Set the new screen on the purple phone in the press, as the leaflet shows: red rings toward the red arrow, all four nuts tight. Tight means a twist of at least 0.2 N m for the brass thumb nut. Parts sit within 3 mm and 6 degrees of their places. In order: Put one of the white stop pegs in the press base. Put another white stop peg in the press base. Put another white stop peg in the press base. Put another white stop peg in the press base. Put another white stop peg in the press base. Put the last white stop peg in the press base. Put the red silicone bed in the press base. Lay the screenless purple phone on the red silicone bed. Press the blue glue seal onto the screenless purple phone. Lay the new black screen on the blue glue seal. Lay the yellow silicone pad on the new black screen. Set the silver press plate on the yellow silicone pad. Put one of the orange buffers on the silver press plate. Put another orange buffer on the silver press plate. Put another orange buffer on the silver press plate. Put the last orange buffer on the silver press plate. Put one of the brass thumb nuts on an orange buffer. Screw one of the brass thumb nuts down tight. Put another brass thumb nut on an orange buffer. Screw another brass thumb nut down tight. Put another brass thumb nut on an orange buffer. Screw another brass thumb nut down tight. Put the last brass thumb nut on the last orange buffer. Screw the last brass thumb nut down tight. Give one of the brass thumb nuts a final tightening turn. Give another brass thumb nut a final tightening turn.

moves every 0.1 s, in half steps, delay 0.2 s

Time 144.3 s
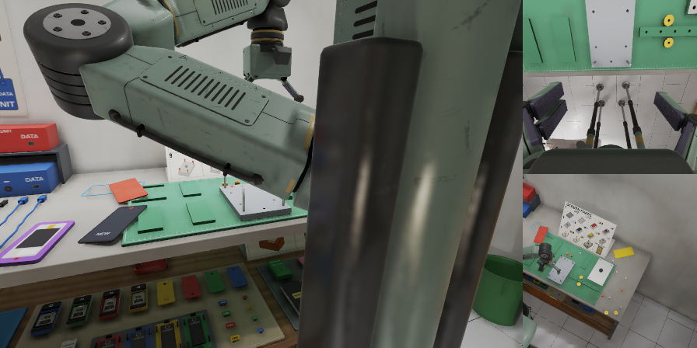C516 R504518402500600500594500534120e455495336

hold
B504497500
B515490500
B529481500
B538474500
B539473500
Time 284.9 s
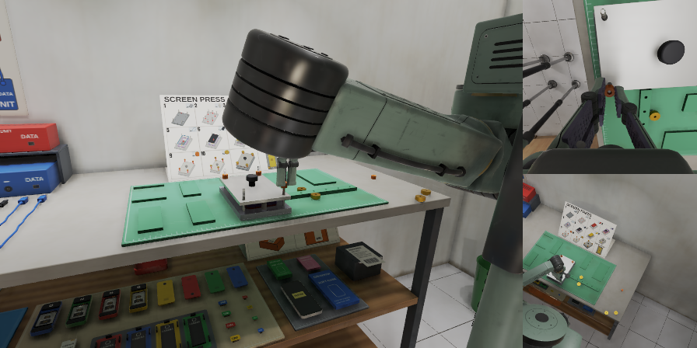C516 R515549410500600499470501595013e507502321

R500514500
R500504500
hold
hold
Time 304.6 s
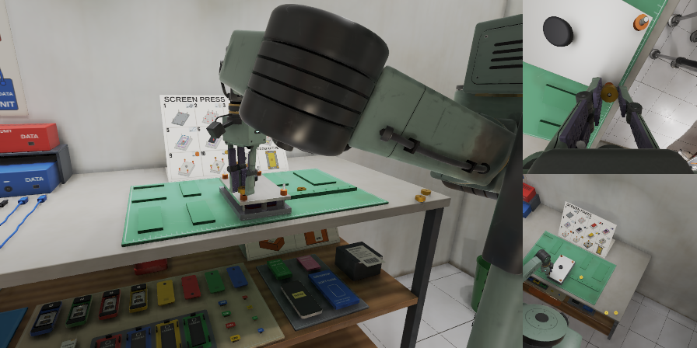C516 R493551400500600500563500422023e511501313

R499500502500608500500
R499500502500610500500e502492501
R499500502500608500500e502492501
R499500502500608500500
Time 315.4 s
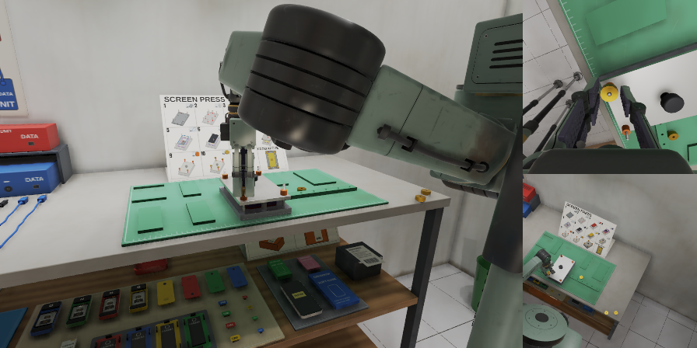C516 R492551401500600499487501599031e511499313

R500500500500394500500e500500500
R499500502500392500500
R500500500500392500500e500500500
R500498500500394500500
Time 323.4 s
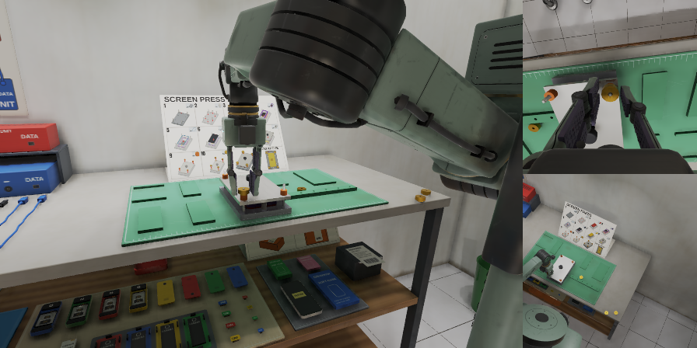C516 R492551401500600500406500465031e514493313

R500500500500392500500e500502500
R500500500500392500500e498506499
R500500500500394500500e500500500
R502500501500394500500e500500500
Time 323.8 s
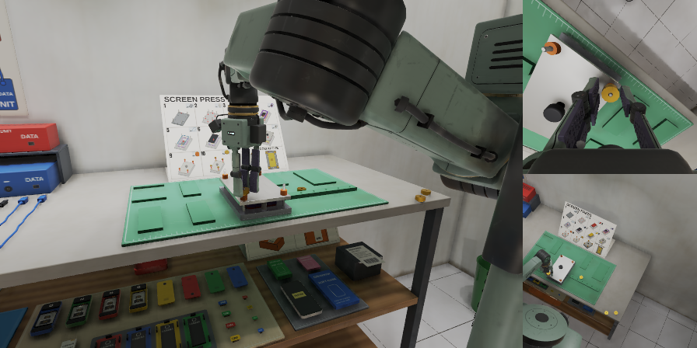C516 R492551401500600500457500410031e514494313

R500500500500394500500e498506499
R500500500500394500500
R500500500500398500500e498506499
R500500500500418500500e496510500
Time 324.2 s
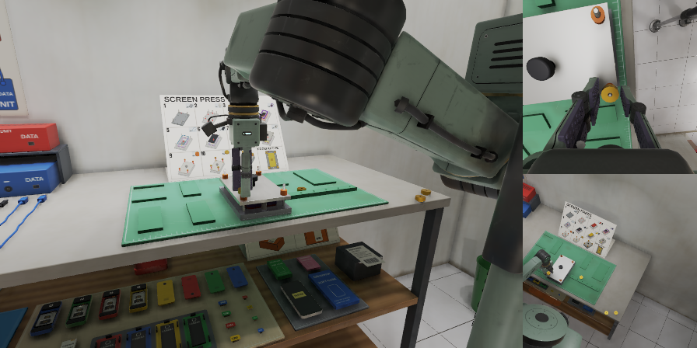C516 R492551401500600501531500405031e514494313

R500500500500444500500
R500500500500472500500
hold
R500500500500498500500
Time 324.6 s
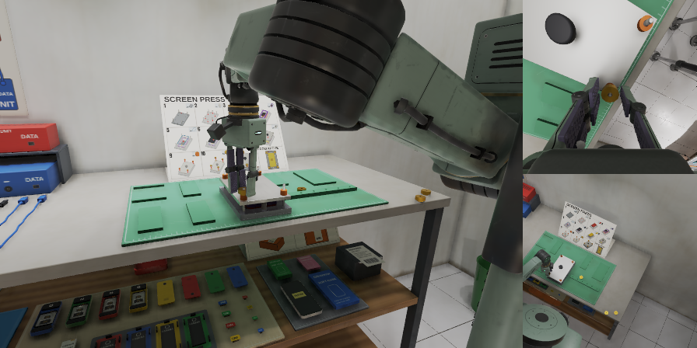C516 R492551401500600500575500434031e514494312

R500500500500500500481
hold
hold
hold
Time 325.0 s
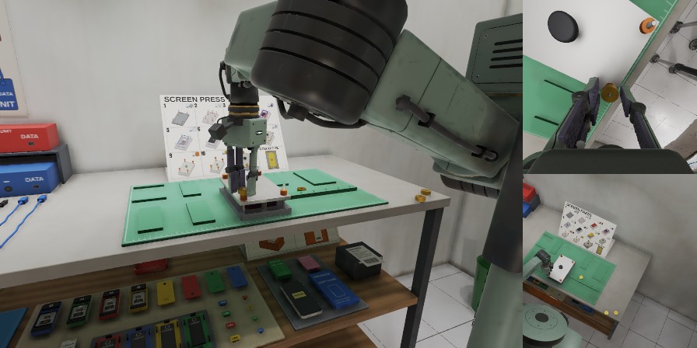C516 R492551401500600501576501435029e514494312

hold
hold
hold
hold
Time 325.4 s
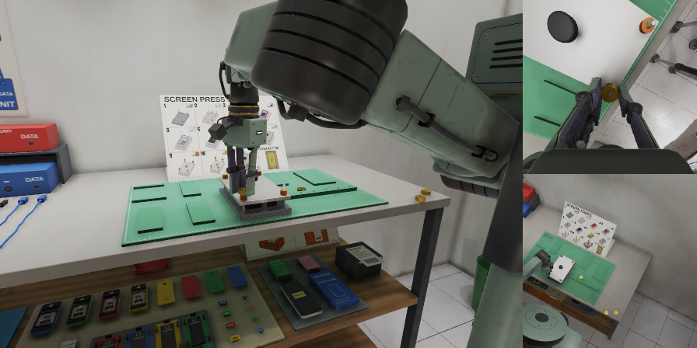C516 R492551401500600501576500435024e514494312

R500500500500546500500
R500500500500592500500
R500500500500610500500
R499500502500614500500e484544502
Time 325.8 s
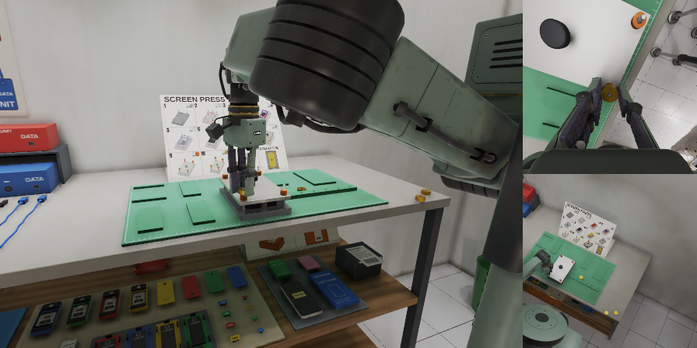C516 R492551400500600500560500420024e513495312

R499500502500614500500
R499500502500616500500
R499500502500614500500e497506501
R501500503500612500500
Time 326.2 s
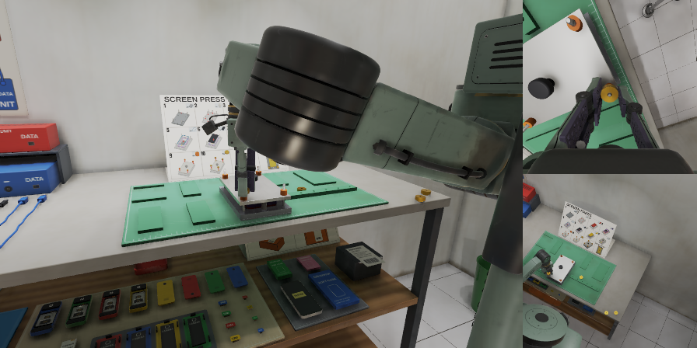C516 R492551400500600500482500402024e510503313

R501500503500614500500e497506501
R501500503501614498500e502492501
R501500503501616498500
R501500503500616500500e501498498
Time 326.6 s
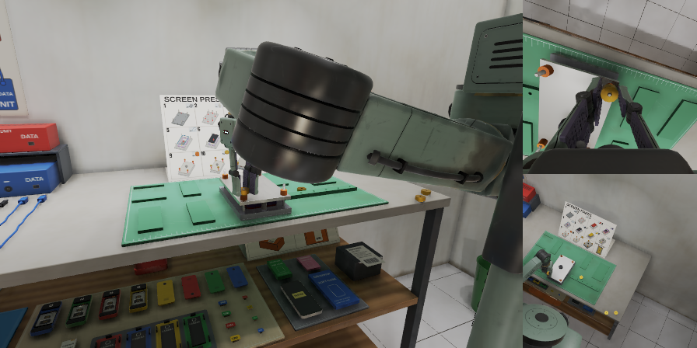C516 R492551400500600500416500446024e510505313

R502500501500616500500e502492501
R502500501501614498500
R502500501501614498500e501494503
R502500501501616498500
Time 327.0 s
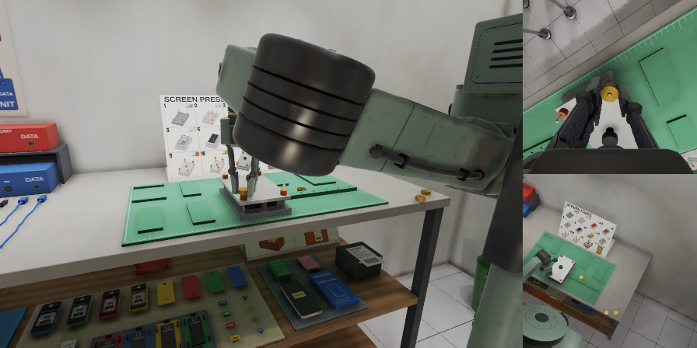C516 R492551400500600500403500525023e510504313

R502500501500612500500e496514500
R502500501500616500500e500498500
R502500501500614500500e503492499
R502500501500614500500e500502500
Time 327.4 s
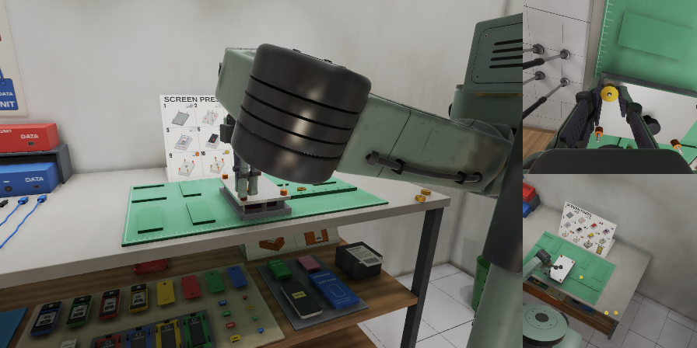C516 R492551401500600500453500589023e509506313

R500500500500616500500e503494499
R500500500500616500500
R500500500500612500500
R500500500500608500500
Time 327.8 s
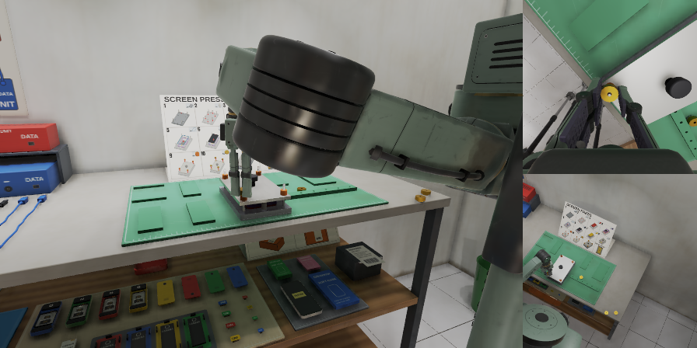C516 R492551401500600500534500594023e510504313

R500500500500588500500
R500500500500558500500
R500500500500530500500
hold
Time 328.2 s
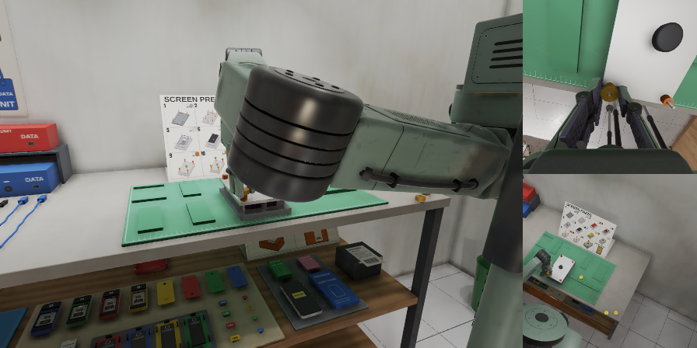C516 R492551400500600500586500551023e508510314

R500500500500502500500
hold
hold
R500500500500500500515
R500500500500500500511
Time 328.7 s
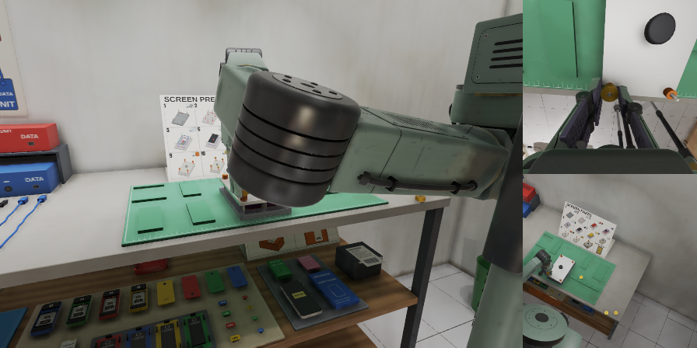C516 R492551400500600500590500544023e508511314

hold
hold
hold
hold
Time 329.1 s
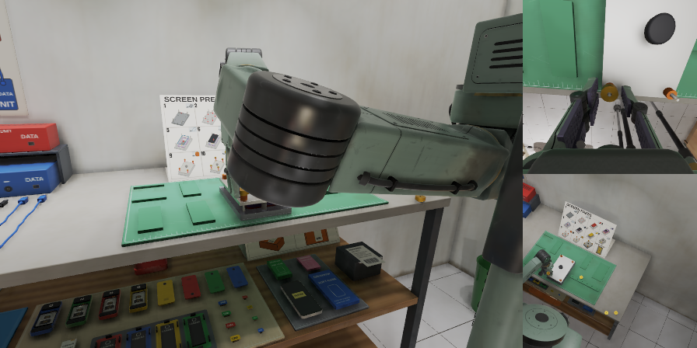C516 R492551401500600500590500544034e508511314

R502478501e503478503
R507458503500494500504e508456501
R540456512500472500500e510444506
R579470523500448500500e511444511
R602486530500434500500e508448516
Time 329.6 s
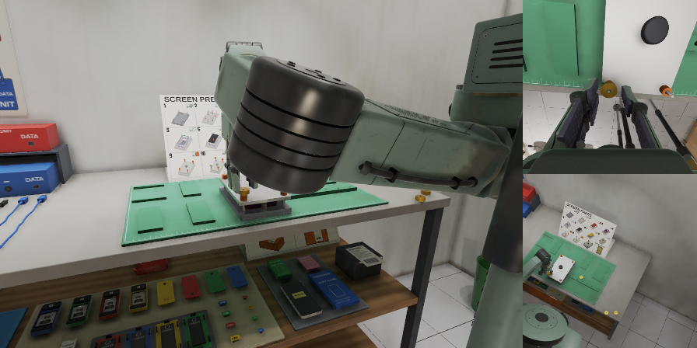C516 R493547401500600500589500545036e509506314

R608496533500430500500e509446521
R612502532501428498500e507450526
R614506533501426498500e494470541
R612510532501426498500e482492551
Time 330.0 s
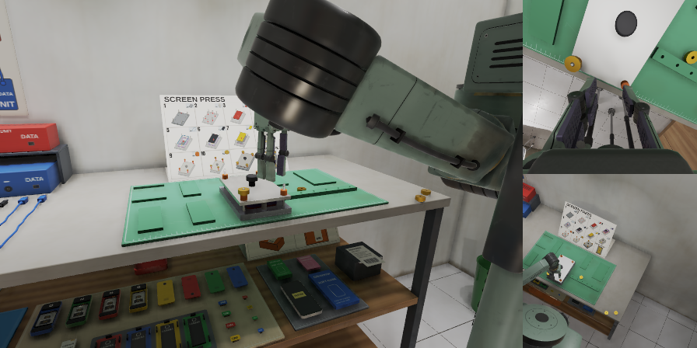C516 R512543406499600500563501578038e511495317

R611516534501426498500e477496562
R611518534501428498500e474502576
R611518534501428498500e470512589
R612520532501426498500e472516601
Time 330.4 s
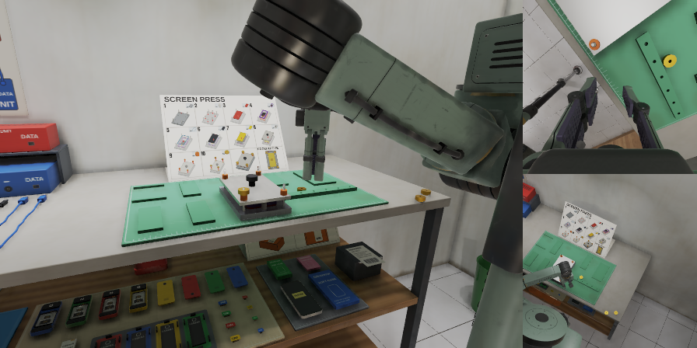C516 R535545413499600499515501599038e509490327

R614520533501426498500e481506611
R611520534501428498500e490504621
R608518533501430498500e497514630
R612520532501428498500e505522642
